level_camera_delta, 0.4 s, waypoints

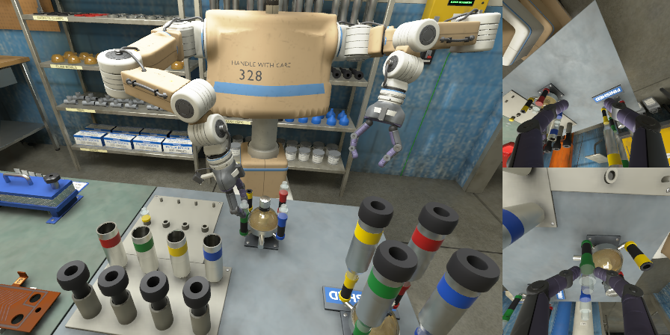R -8 471 535, 34 94 -2, 13 -2 99, 18, tips 0 -16 145, 0 19 146. L 326 357 623, -21 94 -28, 79 0 -61, 54, tips 0 36 146, 0 -35 147. Base. Camera 1357, 1 54 84, 100 -3 0

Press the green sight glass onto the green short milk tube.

R499473500500500500525t500486501i500513500 L500500500500500500501t500501500i500500500 B500500500
